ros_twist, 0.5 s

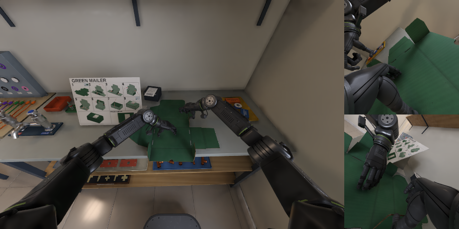R 630 -87 87, 10 17 -98, 47 86 20, 33, tips 12 8 92, 12 71 92, 5 36 63, -8 34 55, -18 33 50. L 543 29 12, 2 -3 -100, -17 99 -3, 81, tips 13 11 102, 18 -89 104, 3 -91 105, -10 -90 102, -23 -87 86. Base. Head 0 45. Camera 131 0 595, 71 0 -71, 0 -100 0

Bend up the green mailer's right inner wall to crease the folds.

right_twist: {linear: {x: -0.099, y: -0.208, z: -0.045}, angular: {x: 0.00, y: 0.01, z: 0.00}}
right_gripper: {position: 0.033}
right_thumb: {thumb_x: 0.000, thumb_y: 0.000, thumb_z: 0.000}
right_index: {index_x: 0.000, index_y: 0.000, index_z: 0.000}
right_middle: {middle_x: 0.000, middle_y: 0.000, middle_z: 0.000}
right_ring: {ring_x: 0.000, ring_y: 0.000, ring_z: 0.000}
right_little: {little_x: 0.000, little_y: 0.000, little_z: 0.000}
left_twist: {linear: {x: 0.000, y: -0.001, z: 0.000}, angular: {x: 0.00, y: 0.00, z: 0.00}}
left_gripper: {position: 0.073}
left_thumb: {thumb_x: 0.000, thumb_y: 0.000, thumb_z: 0.000}
left_index: {index_x: 0.000, index_y: 0.000, index_z: 0.000}
left_middle: {middle_x: 0.002, middle_y: 0.002, middle_z: 0.000}
left_ring: {ring_x: 0.000, ring_y: 0.000, ring_z: 0.000}
left_little: {little_x: 0.000, little_y: 0.000, little_z: 0.000}
cmd_vel: {linear: {x: 0.000, y: 0.000}, angular: {z: 0.000}}
head: {pan: 0.00, tilt: 0.00}
